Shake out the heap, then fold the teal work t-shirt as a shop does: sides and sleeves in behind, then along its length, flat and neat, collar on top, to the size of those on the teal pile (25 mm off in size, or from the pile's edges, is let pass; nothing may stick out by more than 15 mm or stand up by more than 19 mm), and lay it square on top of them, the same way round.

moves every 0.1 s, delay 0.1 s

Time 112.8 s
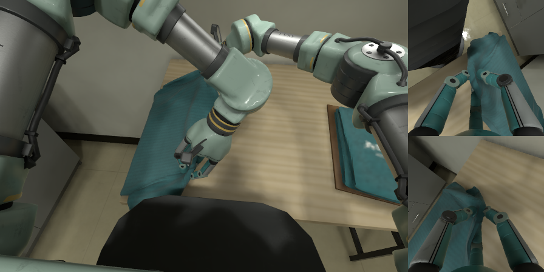C553 R499606399455576547587550504000t500493647i505505647m495506647e569551316 L490606301456589484410458513000t500510648i505495648m495497648e458513317 E505552

B502428500
B502431499
B502434499
B502439500
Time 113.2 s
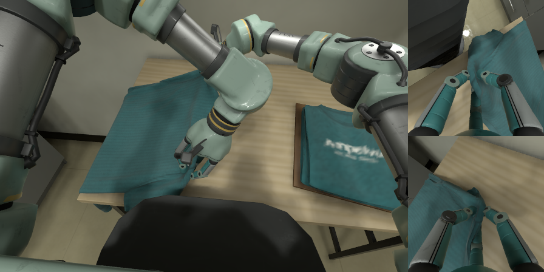C553 R499606399455576547587550504000t500493647i505505647m495506647e571551315 L490606301456588484410458513000t500510648i505495648m495497648e461513317 E505552

B502444500
B501450500
B501457500
B501464500
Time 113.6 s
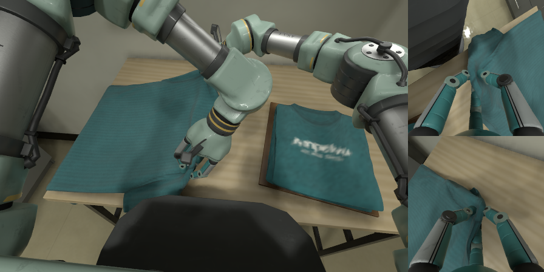C553 R499606399454576546587550504000t500493647i505505647m495506647e568551316 L489605301456588484410458513000t500510648i505495648m495497648e457513317 E505552

B501472500
B501480500
B500488500
hold
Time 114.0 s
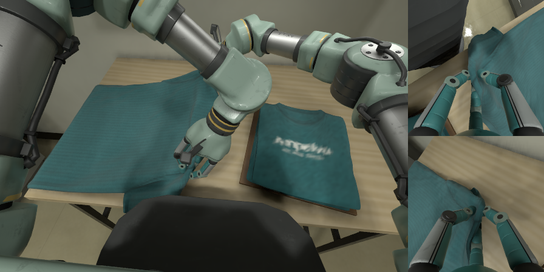C552 R499606399454576547587550504000t500493647i505505647m495506647e567551316 L489605302456588484410458513000t500510648i505495648m495497648e457513318 E505552

hold
hold
hold
hold
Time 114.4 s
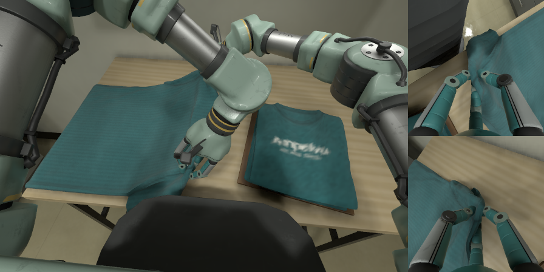C553 R499606399455576547587549504000t500493647i505505647m495506647e569551316 L490605301456589484410458513000t500510648i505495648m495497648e458513318 E505552

hold
hold
hold
hold
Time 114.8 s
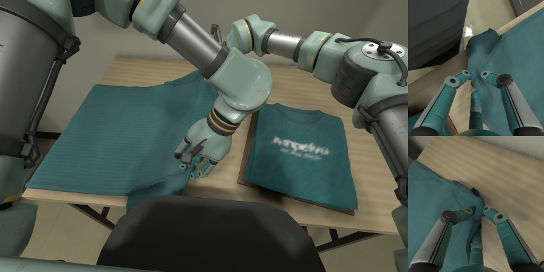C553 R499606399455576547587550504000t500493647i505505647m495506647e569551316 L490605301456589484410458513000t500510648i505495648m495497648e458513317 E505552

hold
hold
hold
hold
